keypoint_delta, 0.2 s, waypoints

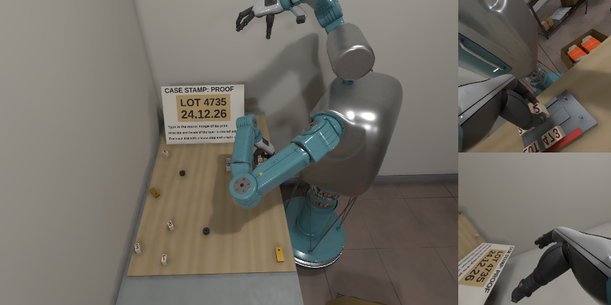R 86 341 952, -29 89 35, -96 -29 -4, 96, tips 15 -12 123, 21 106 124, 4 106 125. L 130 812 724, -17 98 -1, -98 -17 -6, 11, tips 16 -28 124, 16 -63 125, 6 -44 66. Base. Camera 925, -1 72 70, 100 1 0

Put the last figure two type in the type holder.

R500500500 L510520502511502504490498501t501495499i501505498m500500500
